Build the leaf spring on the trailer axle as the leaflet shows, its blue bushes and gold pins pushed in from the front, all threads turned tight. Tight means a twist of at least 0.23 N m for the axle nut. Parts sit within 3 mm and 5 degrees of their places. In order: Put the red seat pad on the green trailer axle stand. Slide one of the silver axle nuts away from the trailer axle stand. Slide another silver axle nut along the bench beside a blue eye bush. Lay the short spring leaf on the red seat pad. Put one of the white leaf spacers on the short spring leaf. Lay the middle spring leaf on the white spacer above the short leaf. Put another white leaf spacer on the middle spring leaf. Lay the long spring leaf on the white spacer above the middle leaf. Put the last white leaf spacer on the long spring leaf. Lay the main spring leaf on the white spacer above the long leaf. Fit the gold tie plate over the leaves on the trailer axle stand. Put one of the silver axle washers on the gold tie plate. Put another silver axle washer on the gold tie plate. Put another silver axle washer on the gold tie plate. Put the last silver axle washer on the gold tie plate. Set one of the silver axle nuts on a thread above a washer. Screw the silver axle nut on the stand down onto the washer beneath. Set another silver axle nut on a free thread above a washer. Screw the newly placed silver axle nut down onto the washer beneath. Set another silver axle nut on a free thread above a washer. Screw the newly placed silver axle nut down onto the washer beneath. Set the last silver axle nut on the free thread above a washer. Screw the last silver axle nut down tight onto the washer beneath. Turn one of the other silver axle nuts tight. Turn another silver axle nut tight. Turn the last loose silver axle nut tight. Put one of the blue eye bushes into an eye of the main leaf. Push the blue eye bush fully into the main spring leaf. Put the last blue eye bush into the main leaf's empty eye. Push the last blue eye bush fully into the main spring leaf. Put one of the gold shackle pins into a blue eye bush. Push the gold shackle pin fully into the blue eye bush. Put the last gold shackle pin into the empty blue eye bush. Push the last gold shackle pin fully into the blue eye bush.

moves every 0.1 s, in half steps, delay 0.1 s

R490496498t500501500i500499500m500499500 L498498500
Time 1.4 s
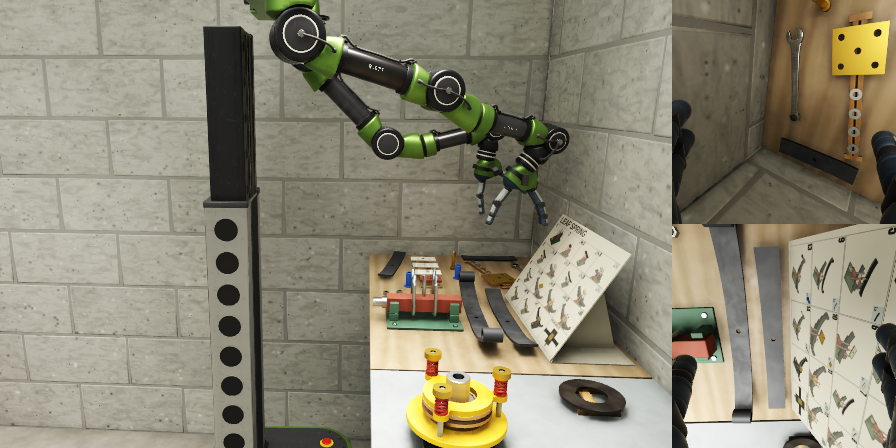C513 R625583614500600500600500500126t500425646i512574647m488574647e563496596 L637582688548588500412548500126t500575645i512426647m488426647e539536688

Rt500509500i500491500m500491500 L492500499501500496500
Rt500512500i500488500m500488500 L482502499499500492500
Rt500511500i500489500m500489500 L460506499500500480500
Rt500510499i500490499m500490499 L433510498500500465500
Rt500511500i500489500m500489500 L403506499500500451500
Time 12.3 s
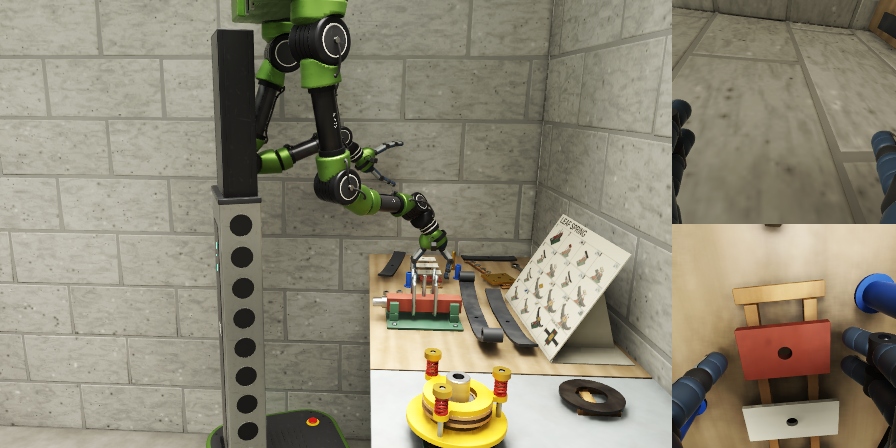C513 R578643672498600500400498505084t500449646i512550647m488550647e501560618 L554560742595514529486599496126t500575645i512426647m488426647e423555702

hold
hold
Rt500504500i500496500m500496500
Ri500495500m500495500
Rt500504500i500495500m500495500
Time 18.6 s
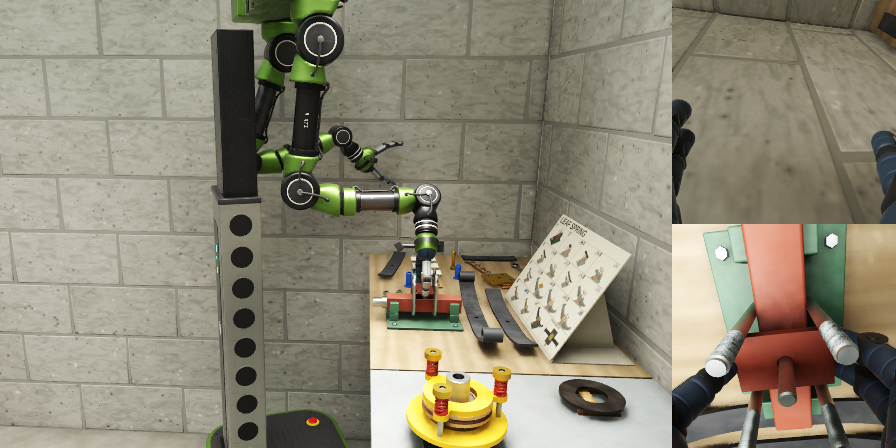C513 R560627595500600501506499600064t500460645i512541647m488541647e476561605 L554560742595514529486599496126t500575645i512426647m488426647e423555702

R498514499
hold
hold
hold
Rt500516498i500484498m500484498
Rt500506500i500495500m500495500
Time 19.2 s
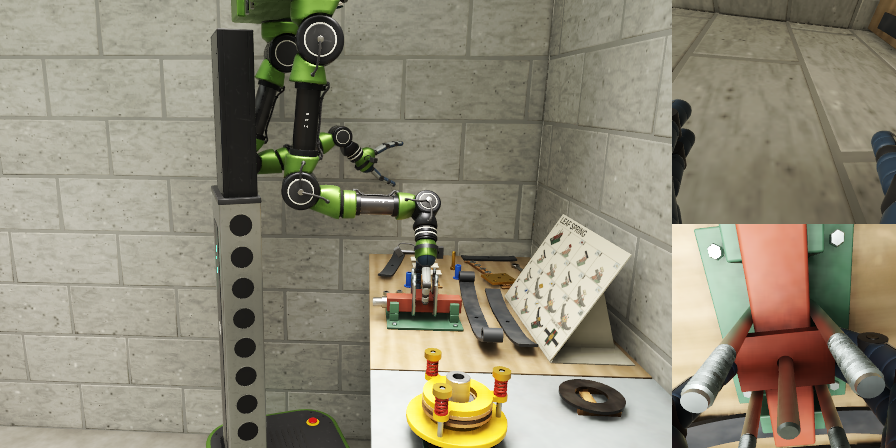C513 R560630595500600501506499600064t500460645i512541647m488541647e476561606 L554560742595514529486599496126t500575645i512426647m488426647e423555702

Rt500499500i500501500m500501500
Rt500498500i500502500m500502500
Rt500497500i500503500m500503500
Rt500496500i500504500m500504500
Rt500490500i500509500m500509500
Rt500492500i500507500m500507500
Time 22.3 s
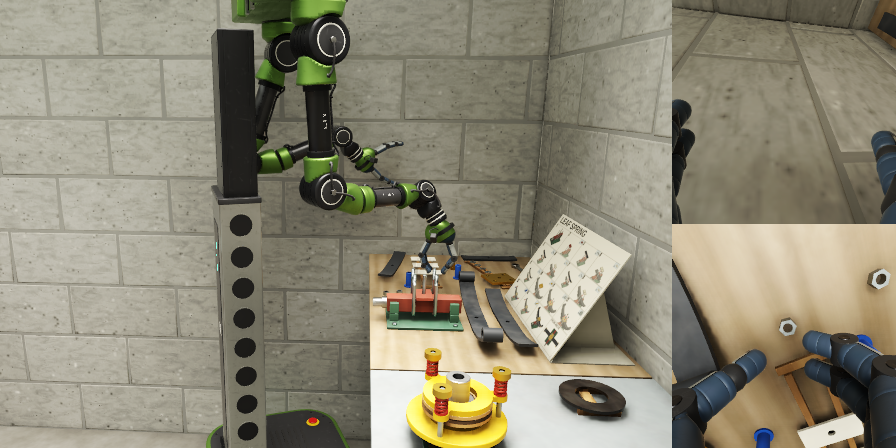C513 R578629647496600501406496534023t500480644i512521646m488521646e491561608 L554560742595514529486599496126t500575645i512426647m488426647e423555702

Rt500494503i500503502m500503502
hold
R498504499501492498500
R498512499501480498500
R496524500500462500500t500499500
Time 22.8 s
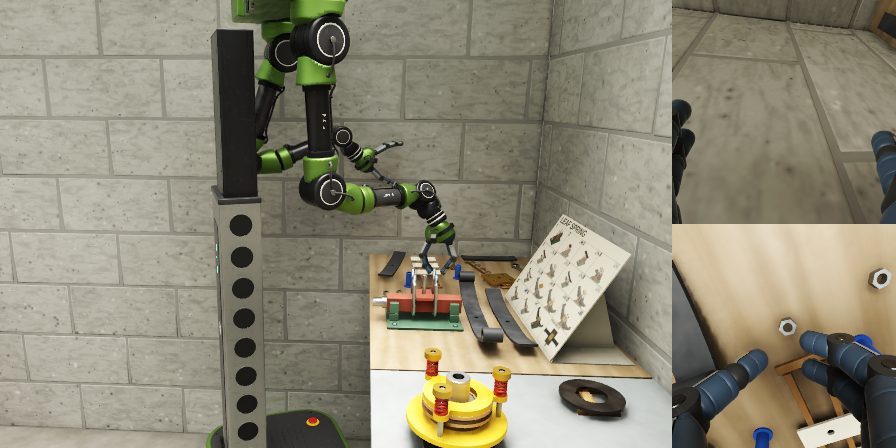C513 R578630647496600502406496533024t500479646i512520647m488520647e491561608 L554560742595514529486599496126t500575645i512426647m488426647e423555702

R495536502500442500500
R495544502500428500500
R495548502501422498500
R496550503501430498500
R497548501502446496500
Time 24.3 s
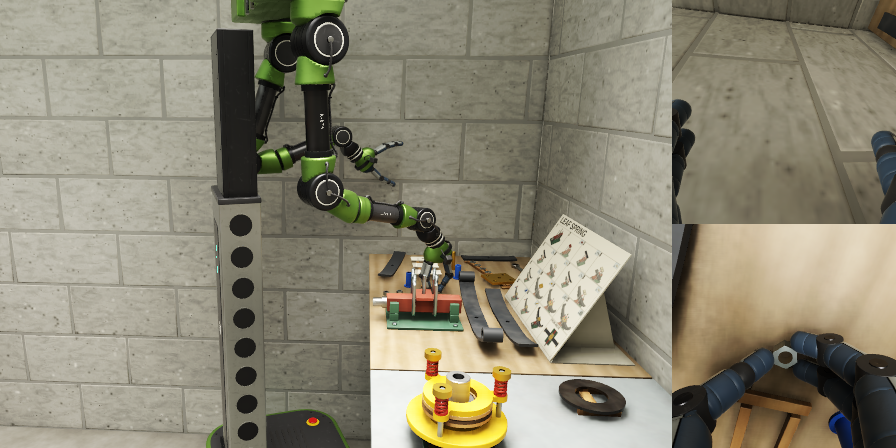C513 R578646648498600500405498468012t500484646i512513647m488513647e489561607 L554560742595514529486599496126t500575645i512426647m488426647e423555702

Rm500494500
Rt500502499i500497499m500498499
Rt500509497i500493497m500495497
Rt500515494i500489495m500491495
Rt500518492i500487494m500488494
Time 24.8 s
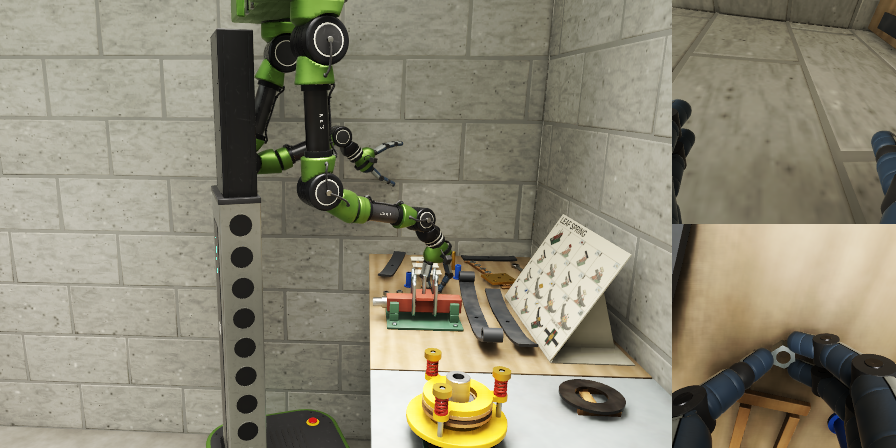C513 R578646648498600500405498468009t500484645i512510647m488509647e489561607 L553560742595514529487599496126t500575645i512426647m488426647e423555702

hold
Rt500515494i500488495
hold
hold
R496494500
R501484503
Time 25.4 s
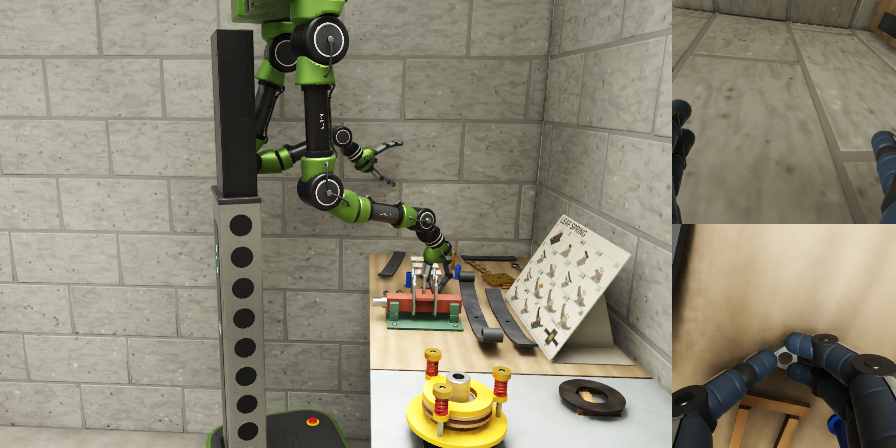C513 R578646648498600500405498468005t500486644i512510646m488508646e489561607 L553560742595514529487599496126t500575645i512426647m488426647e423555702

R520478519
R543478535
R560486550
R569494559
R574498562
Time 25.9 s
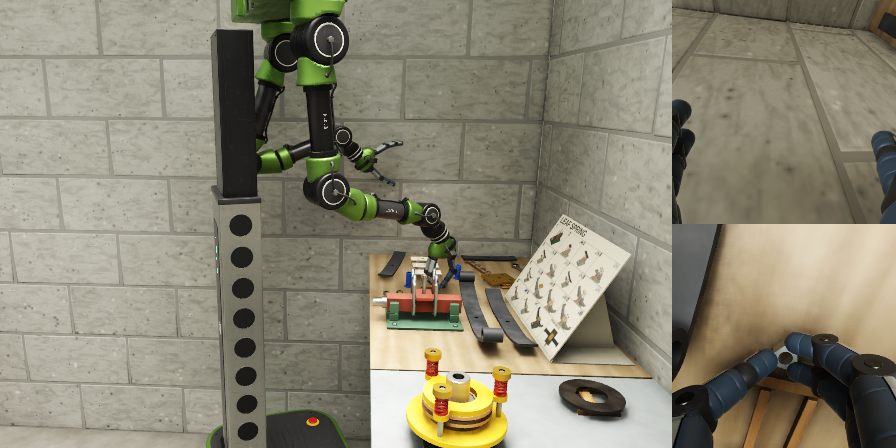C513 R583643653497600499405497468005t500487644i512510646m488508646e495561610 L553560741595514529487599496126t500575645i512426647m488426647e423555702

R570500560
R558506549
R539514533
R520520517
R508518506
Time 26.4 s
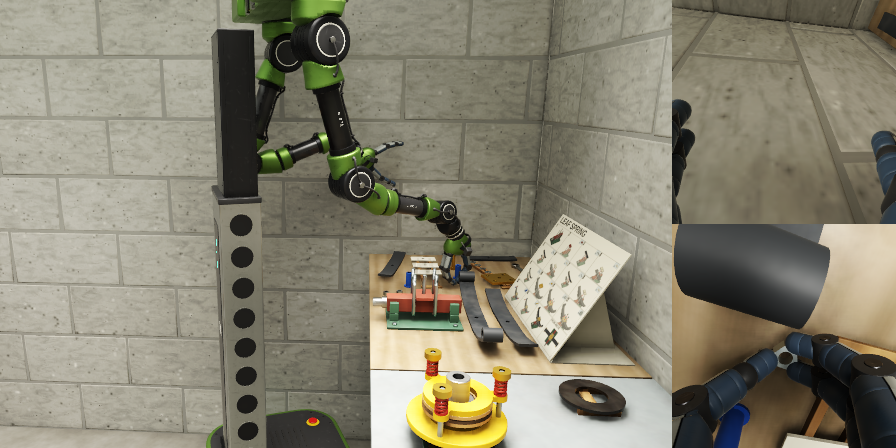C513 R597644664496600499405496468005t500487644i512510646m488508646e511558619 L554560742595514529486599496126t500575645i512426647m488426647e423555702

R499514502
hold
hold
hold
Rt500510496i500490496m500490496
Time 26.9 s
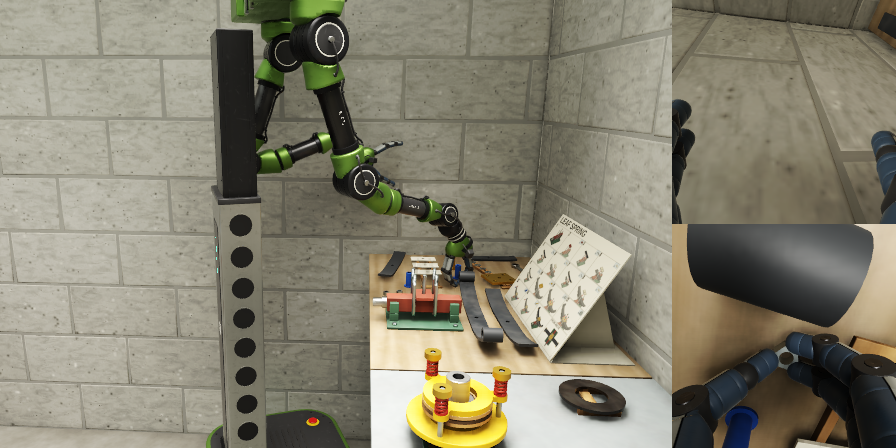C513 R598646665497600499405497468005t500487644i512510646m488509646e514557621 L553560741595514529487599496126t500575645i512426647m488426647e423555702

Rt500503499i500496499m500497499
Rt500499500i500501500m500501500
R496506498t500498500i500502500m500502500
Rt500497500i500503500m500503500
Rt500496500i500504500m500504500
Rt500489501i500512500m500513500
Rt500487502i500513501m500515501
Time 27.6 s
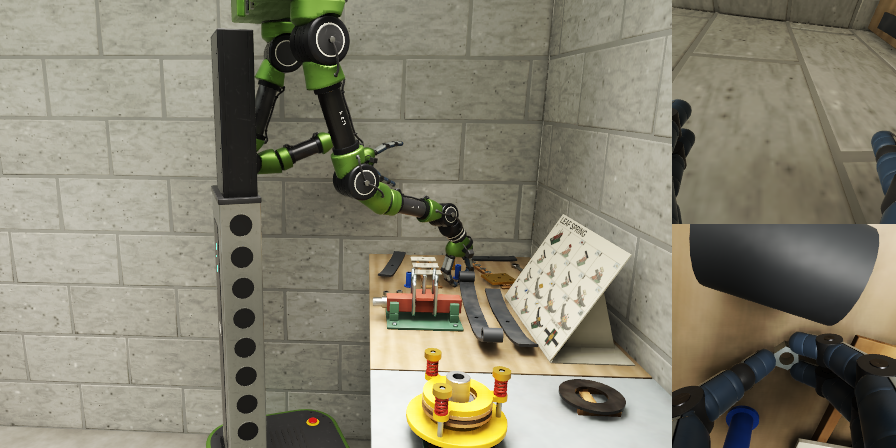C513 R598646666497600499405497468010t500485643i512513646m488512646e514557621 L554560742595514529486599496126t500575645i512426647m488426647e423555702

Rt500486502i500513501m500514501
Rt500487503i500509501m500510501
Rt500492502i500504500m500504500
R498500499t500503500i500494499m500494499
R499490497t500511497i500487497m500487497
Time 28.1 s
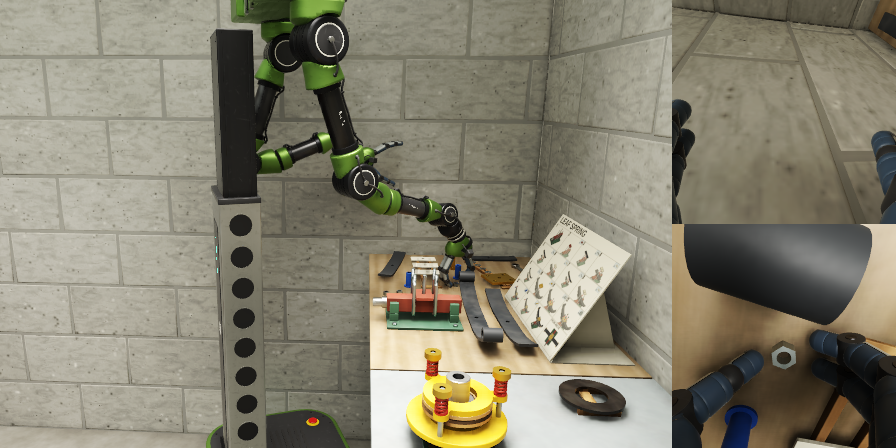C513 R598646666497600499405497468033t500476644i512527646m488527647e513557621 L553560742595514529487599496126t500575645i512426647m488426647e423555702

R493460496499506502500t500515495i500485496m500485496
R484428492499514502500t500512496i500489497m500489497
R461402485500536500500t500492503i500506502m500505502
R436396472500560500500t500488505
R413400463500584500500i500509503
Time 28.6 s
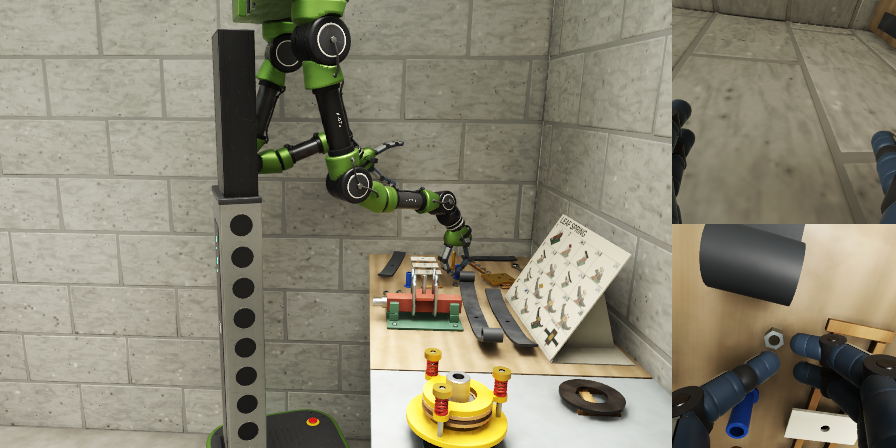C513 R595635664496600500402496479014t500485643i512516644m488516645e508559618 L554560742595514529486599496126t500575645i512426647m488426647e423555702

R401412457500600500500
R394434453500610500500m500502501
R390460451499614502500
R389490453499614502500
R389516453499614502500
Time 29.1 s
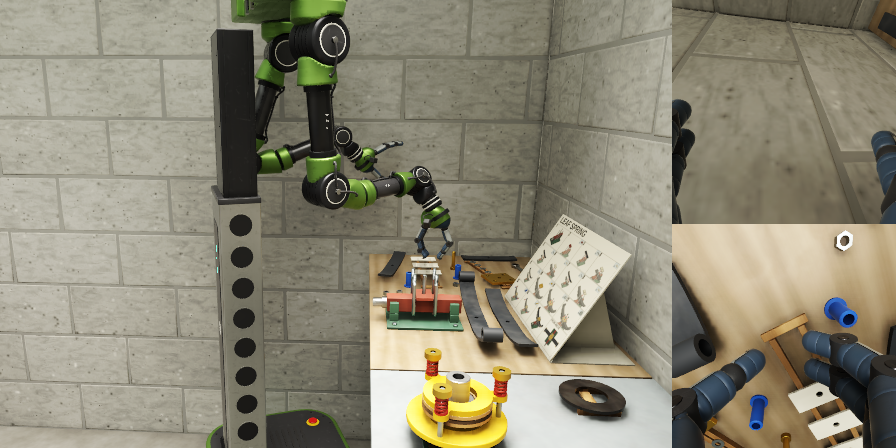C513 R574620655497600503413496549027t500478645i512522646m488522647e493561610 L554560742595514529487599496126t500575645i512426647m488426647e423555702

R391540454497610501500
R399552456497602501500
R418550463497580501500
R442540473499558502500
R468524484499532502500
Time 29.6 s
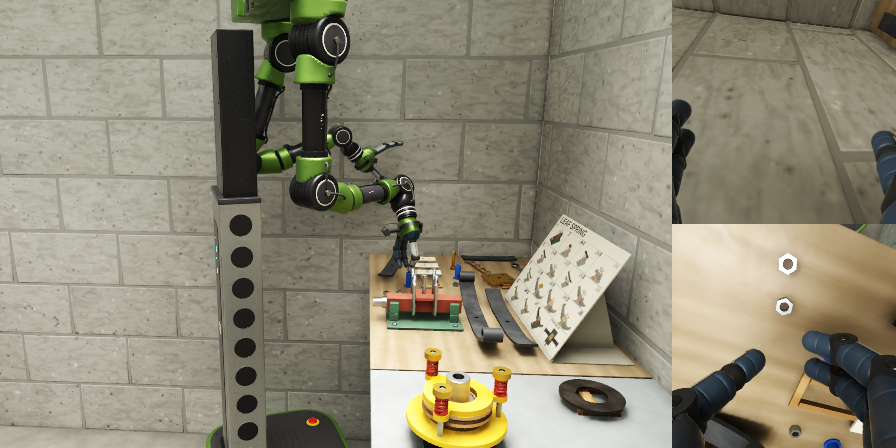C513 R554628647500600504467497594027t500478645i512522646m488522647e485561603 L553560742595514529487599496126t500575645i512426647m488426647e423555702

hold
hold
hold
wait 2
R497512501500506500500m500499500
R497528501500514500500i500499500
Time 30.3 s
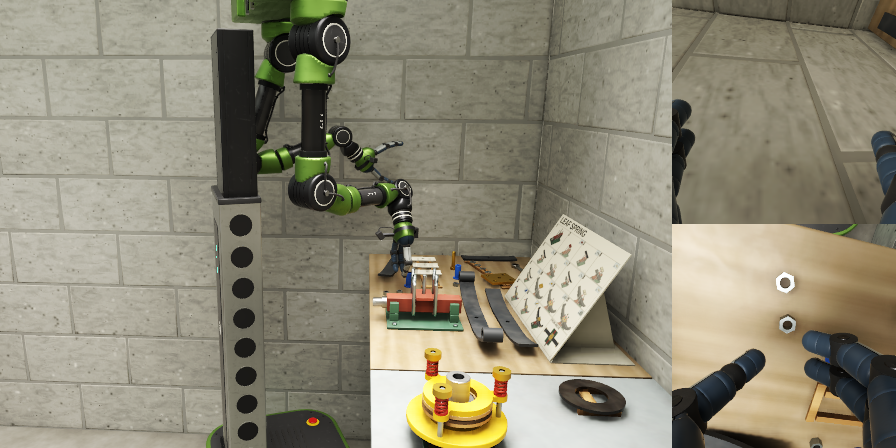C513 R551630645500600503476497597027t500478645i512522646m488522647e484561602 L554560742595514529486599496126t500575645i512426647m488426647e423555702

R495554502502522501500
R495570502502528501500
R495572502502524501500
R497560501500518500500
R498544499
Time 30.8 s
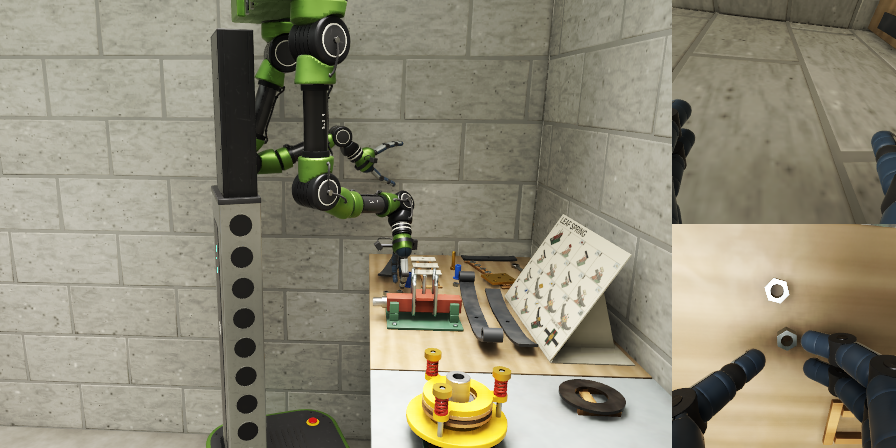C513 R550640646500600504491496599026t500478645i512521646m488521647e487561605 L554560742595514529486599496126t500575645i512426647m488426647e423555702

R500528500
R498514499
Rt500503501i500497501m500495500
R498508499t500503501i500496500
Rt500503501i500495500m500494500
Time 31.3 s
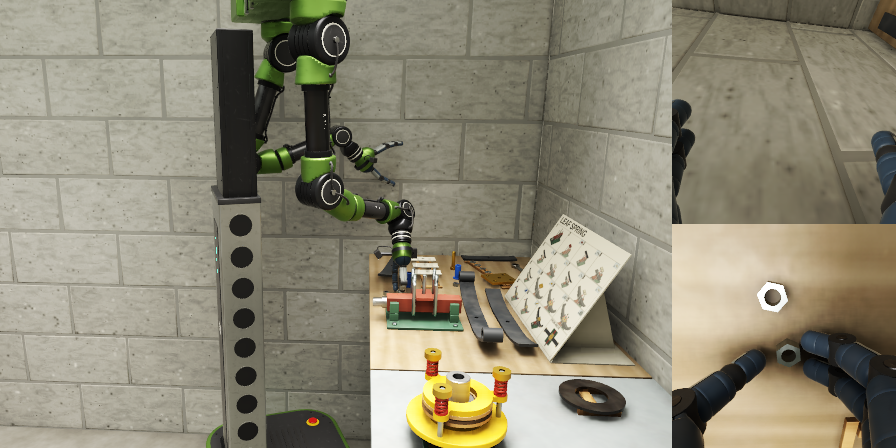C513 R550646646500600503495497600025t500478645i512520647m488520647e489561607 L553560742595514529487599496126t500575645i512426647m488426647e423555702

Rt500504501i500494500m500494500
Rt500504500i500495500m500494500
Rt500505500i500495500m500494500
Rt500505500i500494500m500494500
Ri500495500m500494500
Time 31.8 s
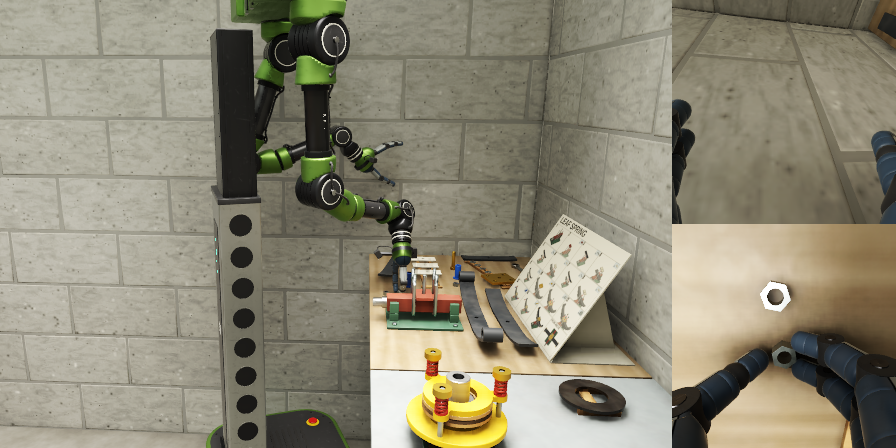C513 R550646645500600502495498600015t500480646i512513647m488512647e489561607 L553560741595514529487599496126t500575645i512426647m488426647e423555702

Rt500505500i500494500m500494500
Rt500501500i500494500
Rt500507498i500496498m500496498
Rt500513495i500493496m500492495
Rt500518493i500490494m500489494
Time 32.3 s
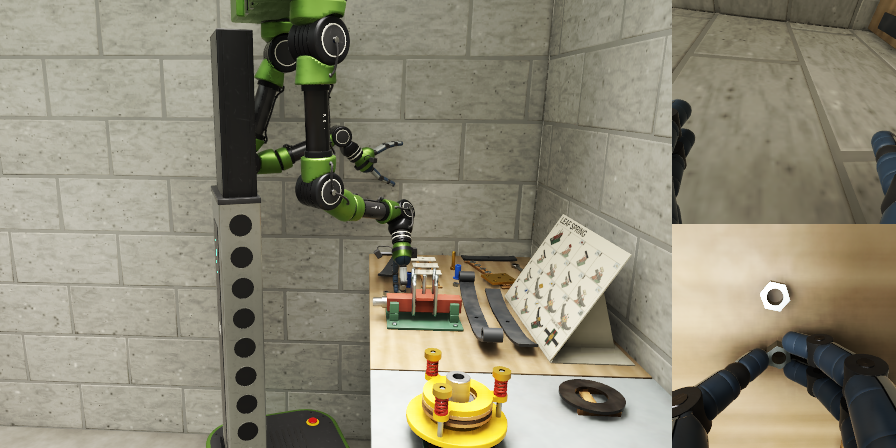C513 R550646645500600502495498600009t500480646i512507647m488506647e489561607 L553560741595514529487599496126t500575645i512426647m488426647e423555702

hold
hold
R496496503
R494486508
R485480526
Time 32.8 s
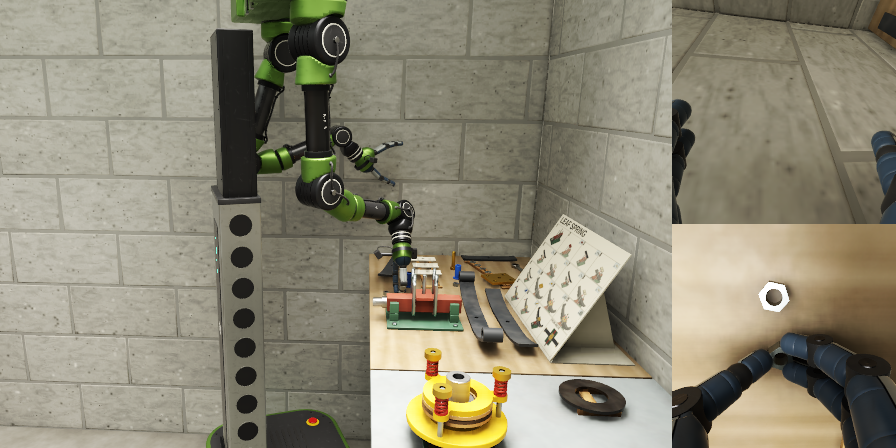C513 R550646646500600503495497600006t500483644i512506646m488506646e489562607 L553560741595514529487599496126t500575645i512426647m488426647e423555702

R476480544
R465488561
R461496568
R468506558
R477516540
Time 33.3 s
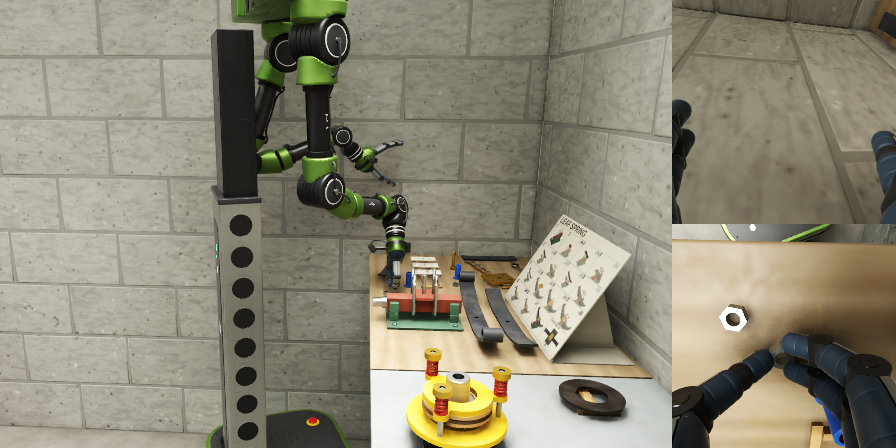C513 R545643655500600503494497600006t500484644i512507646m488506646e490561608 L554560742595514529487599496126t500575645i512426647m488426647e423555702

R487520521
R494520508
R499512502
hold
hold
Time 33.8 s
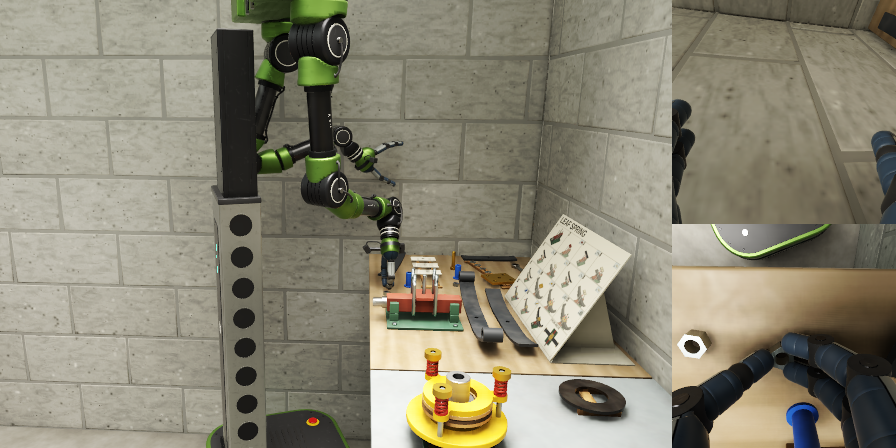C513 R543646660500600503495497600005t500484644i512507646m488506646e492561611 L554560742595514529487599496126t500575645i512426647m488426647e423555702

hold
hold
Rt500507498i500495498m500494498 Lt500492500i500509500m500509500
Rt500501500i500499500m500499500 Lt500488500i500512500m500512500
Rt500498500i500501500m500502500 Lt500489500i500511500m500511500
R499508497t500497500i500502500m500503500 Lt500489499i500511499m500511499
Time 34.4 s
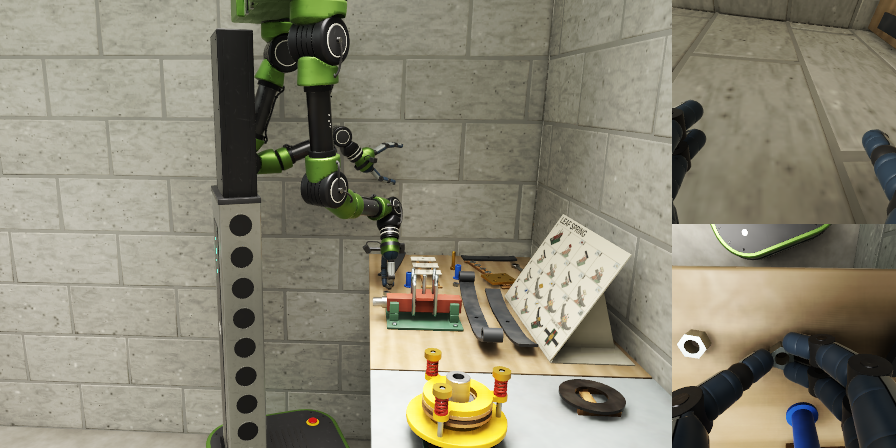C513 R543646660500600504495496600007t500483644i512508646m488507646e492561611 L553560742595514529487599496113t500566646i512436647m488436647e423555702

R499508497t500496500i500504500m500504500 Lt500489500i500511500m500511500
Rt500491501i500513500m500513500 Lt500489500i500511500m500511500
Rt500488502i500516501m500517501 Lt500496500i500503500m500503500
Rt500486503i500517501m500518501 Lt500482500i500514500m500514500
Rt500485503i500513501m500514501 Lt500496500i500504500m500504500
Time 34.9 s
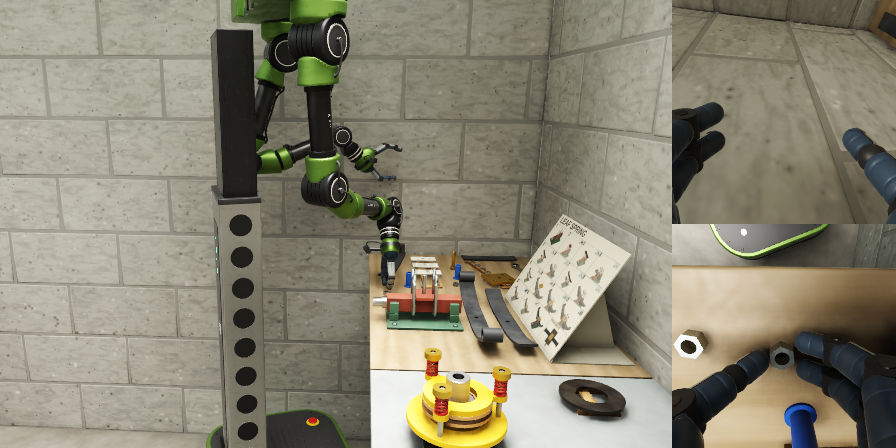C513 R543646661500600504495496600022t500479643i512519646m488519646e493561611 L553560742595514529487599496087t500553646i512449647m488449647e423555702

Rt500485503i500508500m500509500 Lt500494500i500505500m500505500
Rt500496502i500500499m500500499 Lt500504500i500498500m500498500
Rt500506499i500491498m500491498
Rt500513497i500486497m500485497
Rt500514496i500486497m500486497
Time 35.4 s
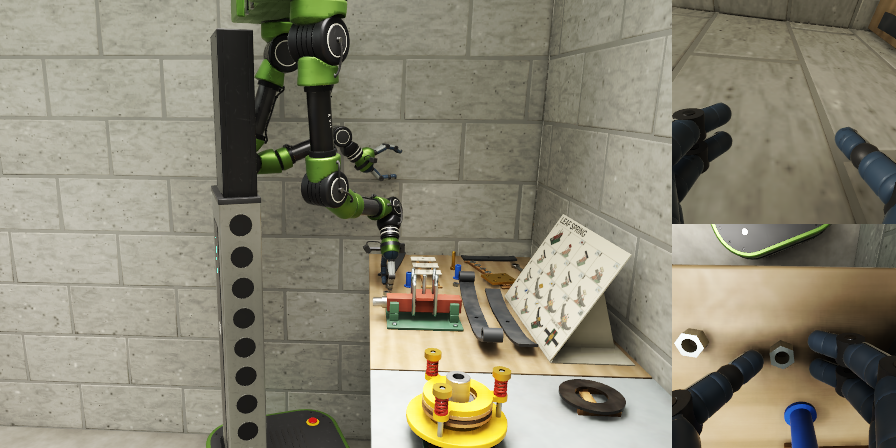C513 R543646660500600503495497600029t500477644i512523645m488524645e493561612 L553560742595514529487599496077t500547646i512454647m488454647e423555702

Rt500511497m500490498
Rt500491504i500506503m500506503
R498494499t500487506i500509504m500509504
R499480497t500485506i500510504m500510504
R504460496504506497500t500487504
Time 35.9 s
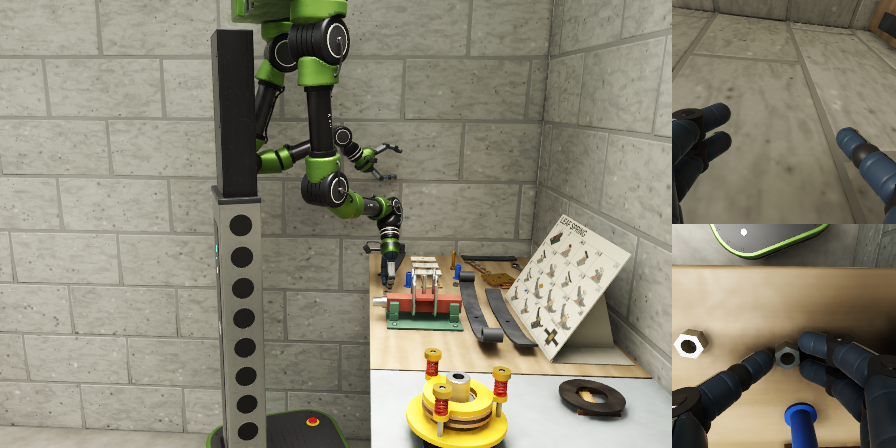C513 R543646661500600504495496600022t500482644i512521647m488520647e493561611 L553560742595514529487599496077t500548646i512453647m488453647e423555702

R518434496510518489500t500492502i500501500m500501500
R538424499520540479500t500494499i500506499m500506499
R560432501530566468500t500489498i500514499m500514499
R576448505538586461500t500482498i500522499m500522499
R585458505540600460500t500484499i500518500m500519500
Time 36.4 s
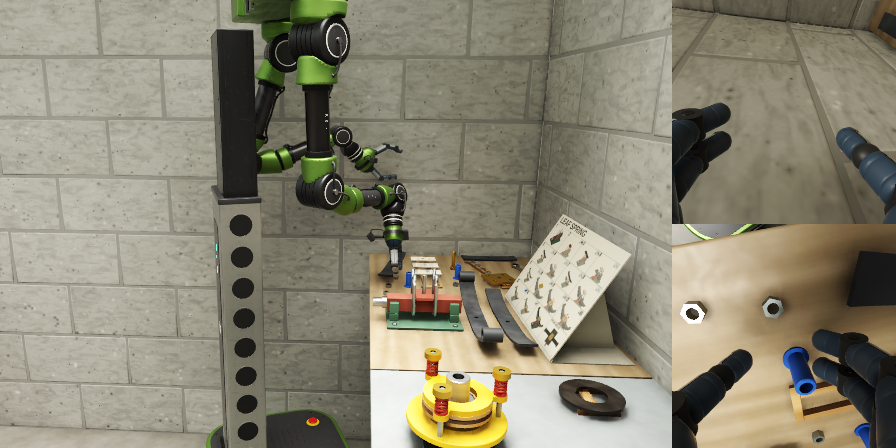C513 R550633661515598514518484597049t500465646i512532647m488531647e489561607 L554560742595514529487599496077t500548646i512453647m488453647e423555702

R589464507541606463500
R590464508540610466500i500505500
R589466509540612471500
R589466509538612474500
R588466511539614481500
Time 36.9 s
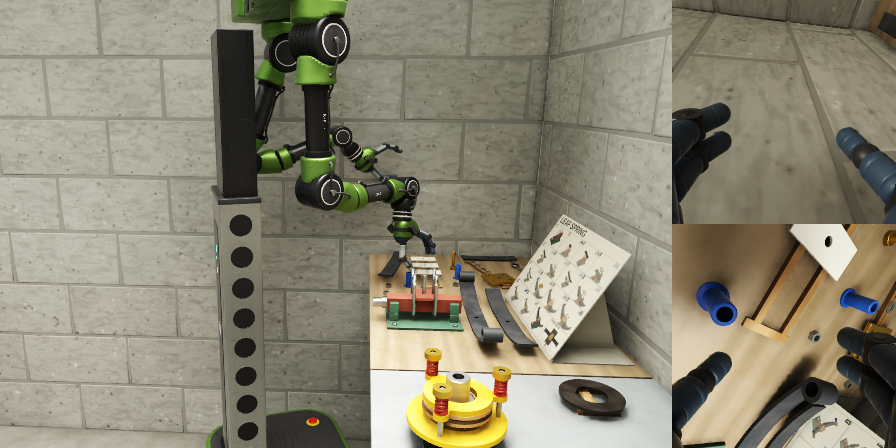C513 R570626663551585514570449550077t500452645i512546647m488547647e489561606 L554560742595514529486599496077t500548646i512453647m488453647e423555702

R589466509539616486500
R590464512538616492500
R591464510538616497500
R591464510539614502500 L500500496502502501500
R590464508541614507500 L500504491506508505500
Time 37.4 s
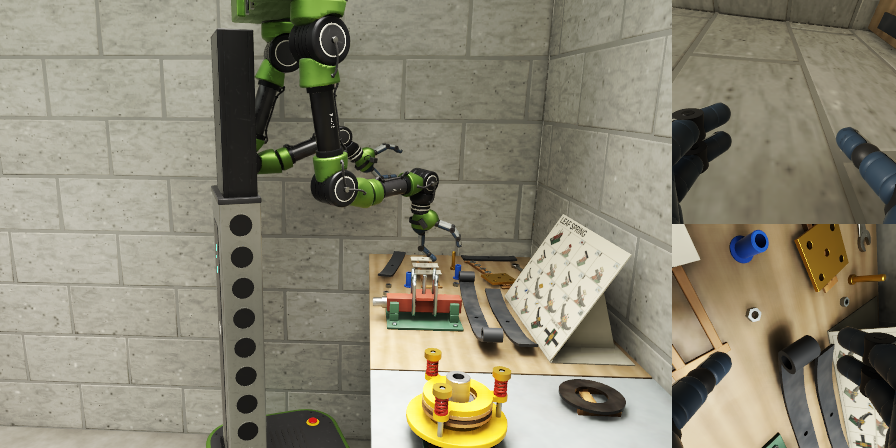C513 R589618665559580488574440469078t500452645i512547647m488547647e499561614 L554560742595514529486599496077t500548646i512453647m488453647e423555702

R590464508541614512500 L506512474515522514500
R590464508543612517500 L515522454529542526500
R590464508546612521500 L523534433542560537500
R591464506548610524500 L530542419551574546500
R589464505548606529500 L533546409554582552500
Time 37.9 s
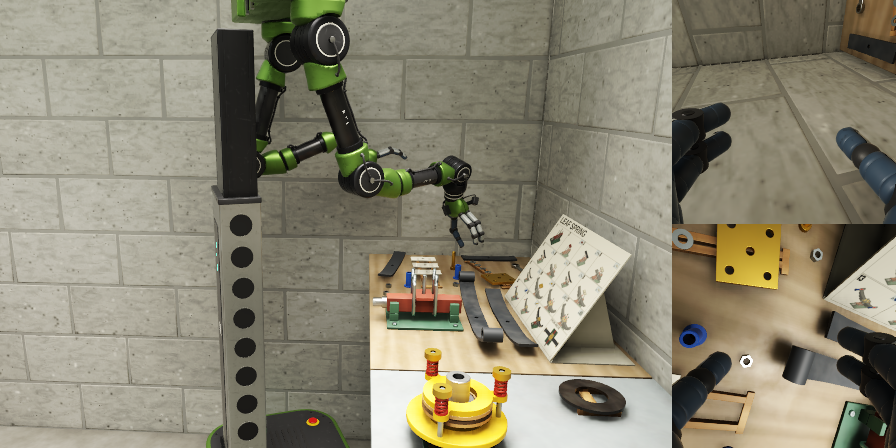C513 R608612667532591475526466410078t500452645i512547647m488547647e517556623 L557564733596526509473595518078t500548646i512453647m488453647e426556704

R589464502549600532500 L535548404558584554500
R576468500544586529500 L536548402560586555500
R558476500536566523500 L537548400560586555500
R534484499524542514500 L537548400560586555500
L537548400560586555500
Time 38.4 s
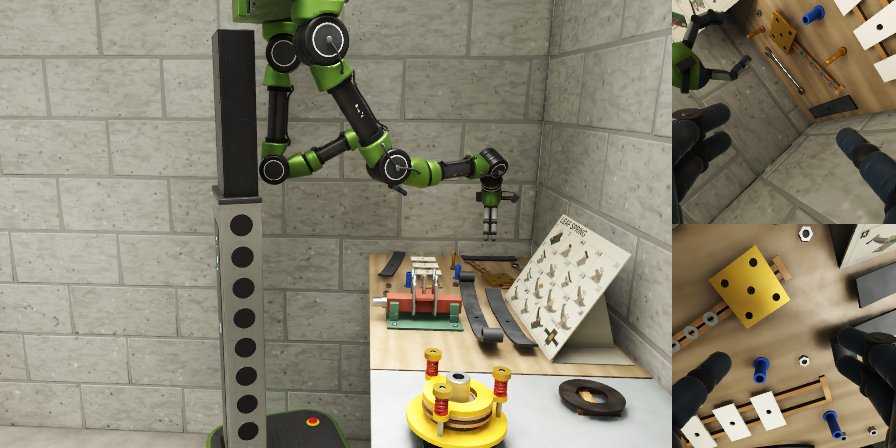C513 R624606668501600494468495405078t500452645i512547647m488547647e536547624 L564576713572565475469562572078t500548646i512453647m488453647e446561711

L538548398558586554500
L538546398558586554500
L538546398558584554500
R498498499 L537546400557582551500
L533542413549570545500
